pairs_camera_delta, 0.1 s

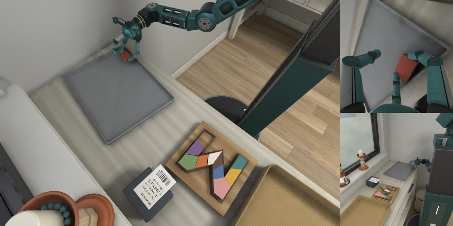R -232 -290 872, -50 75 42, 53 -12 84, 67, tips 0 -48 152, 34 19 152, -34 19 153. Base. Camera 677, 0 -47 -88

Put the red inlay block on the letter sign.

position x=+0 y=-8 z=-16 rotation rx=+0.2 ry=-0.2 rz=-0.2 grip=-15 thumb thumb_x=+0 thumb_y=+0 thumb_z=+0 index index_x=-6 index_y=-4 index_z=-1 middle middle_x=+6 middle_y=-3 middle_z=-1
